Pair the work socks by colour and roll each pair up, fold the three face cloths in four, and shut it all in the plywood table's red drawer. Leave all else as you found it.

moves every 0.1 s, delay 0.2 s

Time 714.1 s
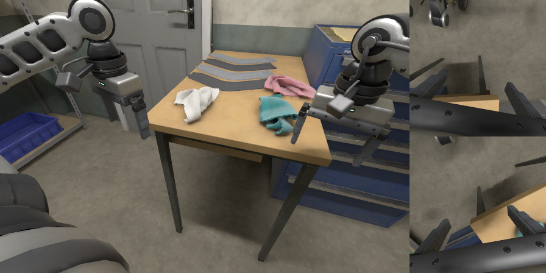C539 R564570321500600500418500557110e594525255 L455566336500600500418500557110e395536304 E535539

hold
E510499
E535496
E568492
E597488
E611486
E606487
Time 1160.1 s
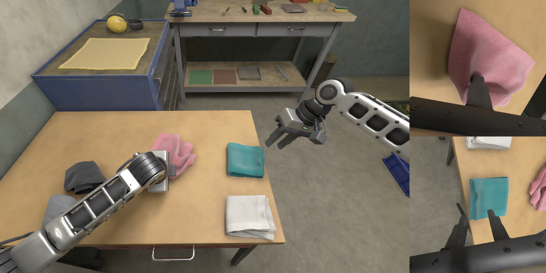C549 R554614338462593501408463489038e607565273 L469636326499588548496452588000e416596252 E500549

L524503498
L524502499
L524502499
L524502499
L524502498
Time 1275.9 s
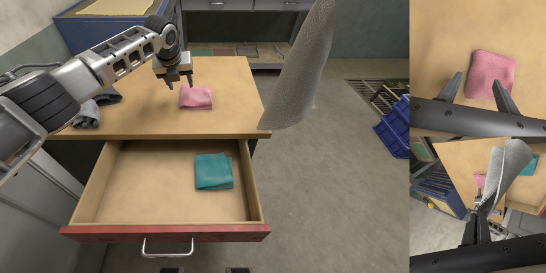C549 R549514336448570549501557418002e619517268 L479592386511592538599487503059e436546303 E500549

hold
hold
hold
hold
hold
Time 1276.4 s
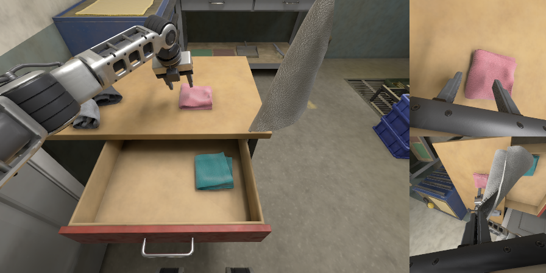C549 R549514336448570549501557418002e619517268 L479592386511592538599487503059e436546303 E500549

hold
hold
hold
hold
hold
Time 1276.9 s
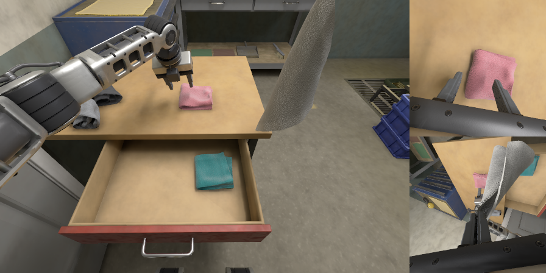C549 R549514336448570549501557418002e619517268 L479592386511592538599487503059e436546303 E500549

hold
hold
hold
hold
hold
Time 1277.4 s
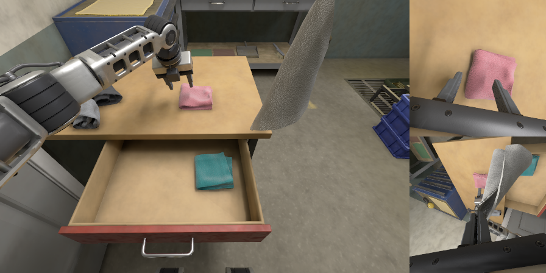C549 R549514336448570549501557418002e619517268 L479592386511592538599487503059e436546303 E500549

hold
hold
hold
hold
hold
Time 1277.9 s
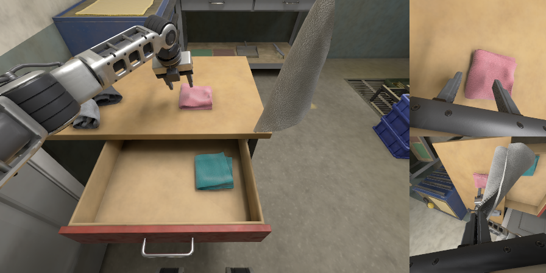C549 R549514336448570549501557418002e619517268 L479592386511592538599487503059e436546303 E500549

hold
hold
hold
hold
hold
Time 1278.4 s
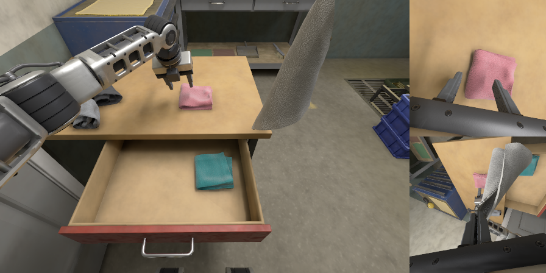C549 R549514336448570549501557418002e619517268 L479592386511592538599487503059e436546303 E500549

hold
hold
hold
hold
hold
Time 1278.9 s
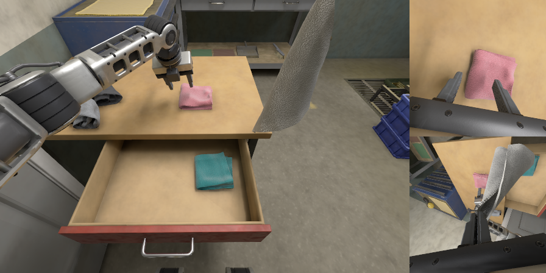C549 R549514336448570549501557418002e619517268 L479592386511592538599487503059e436546303 E500549

hold
L501509502500501500500
L501518504
L502522505499501500500
L503522505
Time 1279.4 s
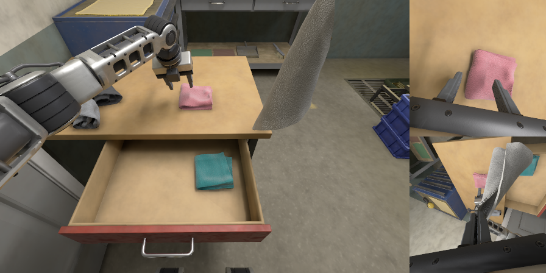C549 R549514336448570549501558418002e619517268 L479593386511592538599487502059e437546303 E500549

L503521505500501499500
L502520505
L501512503500501500500
hold
R500500500 L500502500
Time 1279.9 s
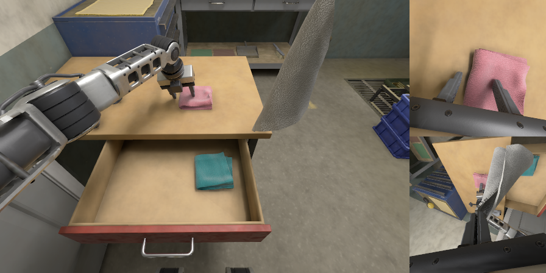C549 R549514336448570549501557418002e619517268 L480605389512592537599486501059e444550303 E500549

hold
L500502500500500500491
L502503500500499499500
L505503500500499498481
L506503499500499497500
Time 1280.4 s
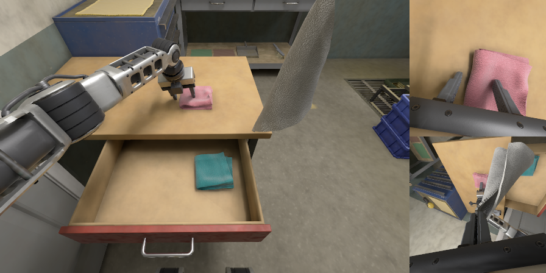C549 R549514336448570549501558418002e619517268 L481606389513592537599486500059e445550303 E500549

L506502499500500497471
L503503499500500496500
L504503500500500494490
L506503500499500492500
L505504499499500490490
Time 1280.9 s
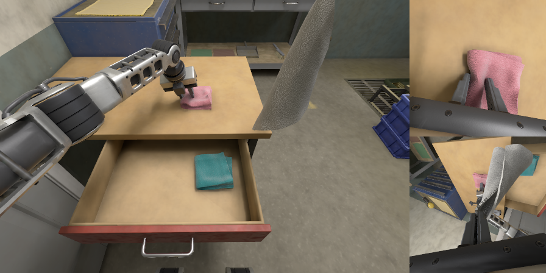C549 R549514336448570549501558418002e619517268 L483606389518591538598480500031e444551303 E500549

L504503499500500493490
L501504499500500497493
L501504499499500500493
L501504499499500500494
L501505499499500500494
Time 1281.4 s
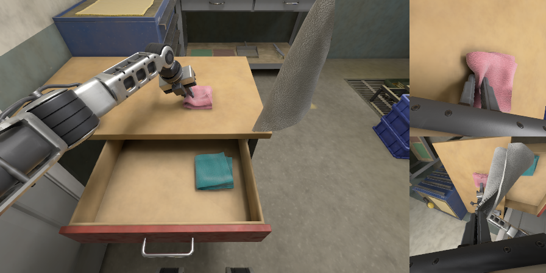C549 R549514336448570549501558418002e620517268 L485606390530587539595468500013e442553302 E500549

L500505499499500500494
hold
hold
L503492498499499504500
L507483496499499507500
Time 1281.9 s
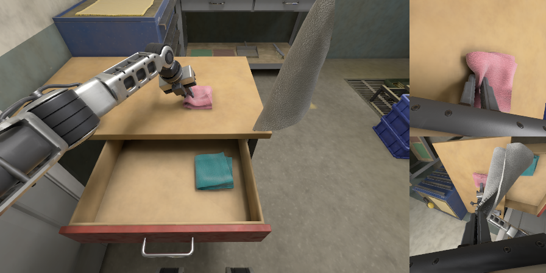C549 R549514336448570549501558418002e619517268 L486606390530588538595468500012e442553302 E500549

L509478495499499508500
L508475495499499508500
L503473491500499509500
L497472487500500510500
L494472485499500510500
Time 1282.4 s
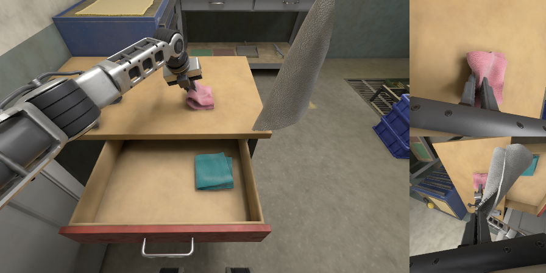C549 R549514336448570549501557418002e619517268 L489597388520591537598478502011e444548303 E500549

L494472485499500509500
L495472484500500509500
L493473483500500509500
L493484476499500508500
L491495469499500505500
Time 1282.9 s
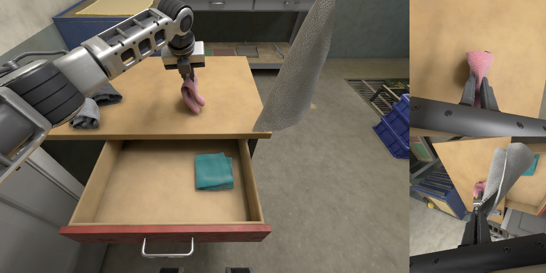C549 R549514336448570549501557418002e619517268 L487582380504593537600495503011e439542304 E500549

L491501465499500504500
L490501464499500504500e475504494
L491502464499500504500e477503494
L491502464499500503500
L491501464499500503500
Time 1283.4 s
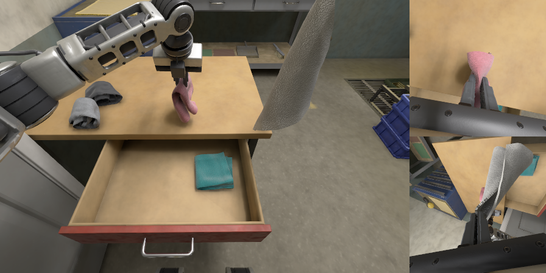C549 R549514336448570549501557418002e620517268 L482577364495593537600505502011e428543302 E500549

L491500465499500504500
L491501465500500504500e484494495
L491502464500500504500e481485495
L491501464499500503500e484479496
L491501464498500503500e486478496
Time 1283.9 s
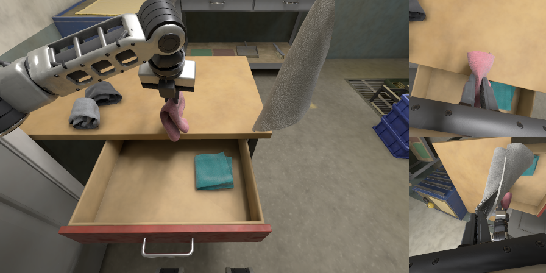C549 R549513336448570549501557418002e619516268 L478577346489592537599510502011e418543299 E500549

L491500465499500504500e487478496
L491502467499500504500e491478497
L489514478499500506500e497485499
L488527491499500509500e502498501
L487532498500500510500
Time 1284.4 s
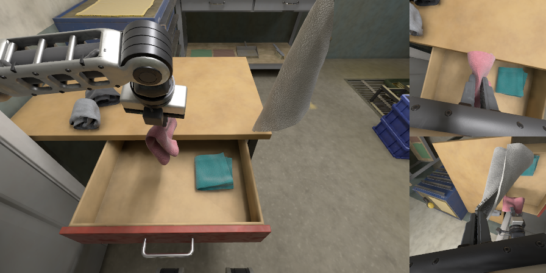C549 R549514336448570549501558418002e620517268 L472579325483591537599517502011e410532297 E500549

L487533498500500510500
L487532498500500510500
L487532499499500510500
L487532499499500509500
L488530498500501509500
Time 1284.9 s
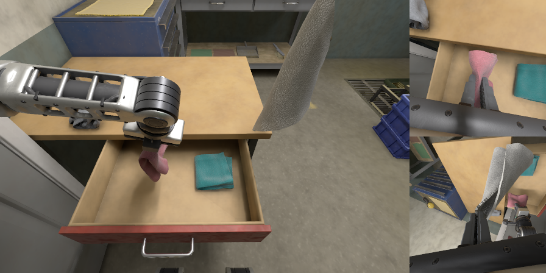C549 R549514336448570549501557418002e620517268 L465595322468588536594533502011e412535297 E500549

L493519498
hold
hold
L500499500500500501500
hold
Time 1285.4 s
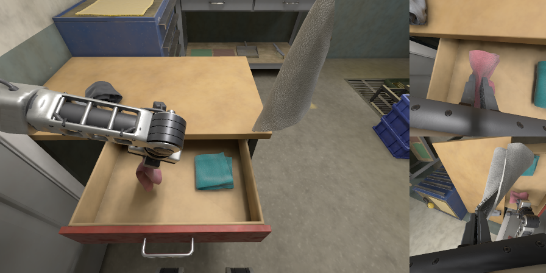C549 R549514336448570549501557418002e620517268 L461607322459584536590544501011e414541298 E500549

hold
hold
hold
L500500500
hold
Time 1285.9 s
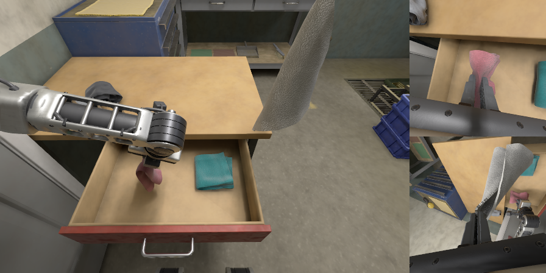C549 R549514336448570549501557418002e620517268 L461606322458584536590544501011e414541298 E500549

hold
hold
hold
hold
hold
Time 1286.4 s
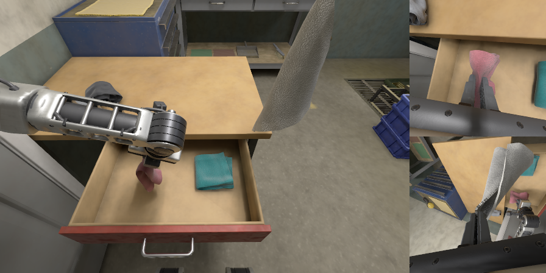C549 R549514336448570549501557418002e620517268 L461606322458584536590544501011e414541298 E500549

hold
hold
L493502501500500503500
L486504502500500506500
L484504502500500507500
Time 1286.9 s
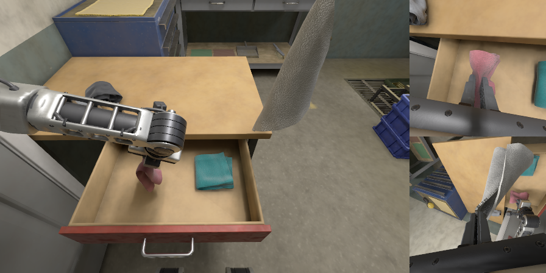C549 R549514336448570549501557418002e620517268 L461606322458584536590544501011e414541298 E500549

L484503502501499507500
L484504502501499507500
L485505502500500507500
L491508501500500506500
L498510500500500506500
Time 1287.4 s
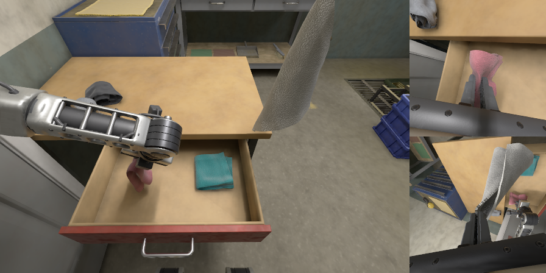C549 R549514336448570549501557418002e619517268 L453609323449578536584554502011e413541297 E500549

L502512500500500506500
L503512500500500505500
L507510500500500503500
L513507501500500502500
L516505501
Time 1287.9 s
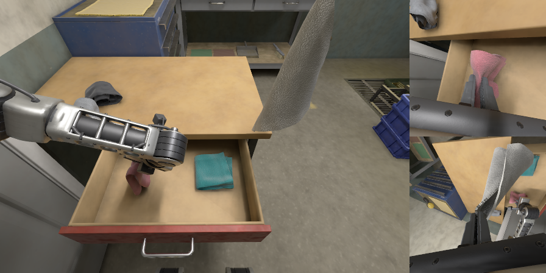C549 R549514336448570549501557418002e619517268 L451614323442573536579562502011e417545299 E500549

L516505501500500502500
L515506501e520499506
L515506501500500502500e522494507
L515504502e521498505
L515505502500500502500
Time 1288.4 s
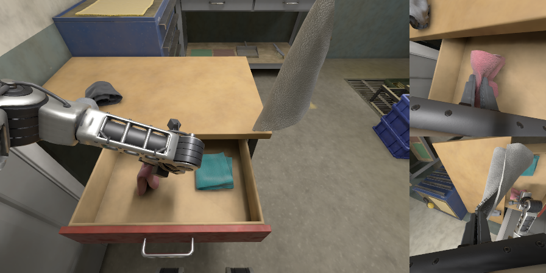C549 R549514336448570549501557418002e620517268 L458617323440571536577564502011e427548301 E500549

L515506501
L515505501
L509503501500500501500
hold
L500500500
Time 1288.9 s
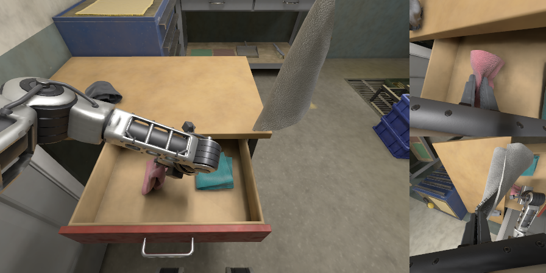C549 R549514336448570549501557418002e619516268 L467620324438570536575566502011e437549303 E500549

hold
hold
L500498500500500500500
L501491500500500496500
L503484500500500491500
L504481499500500488500
